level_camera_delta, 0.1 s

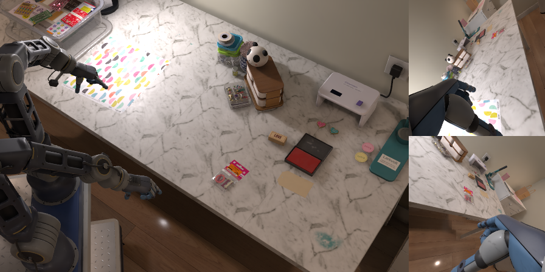R -261 1339 785, 0 100 0, 99 0 13, 62, tips 13 -10 103, 13 89 104, 4 40 75, -9 38 78. L -466 1303 1193, 0 100 0, -99 0 -13, 61, tips 13 11 103, 13 -89 104, 5 -37 63, -8 -34 56. Camera 1465, -4 80 60, 100 6 0

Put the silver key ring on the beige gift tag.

R500500500500500500499t500500500i500500500m501497488r501497479 L500500500500500500499t500500500i500500500m500500500r500500500
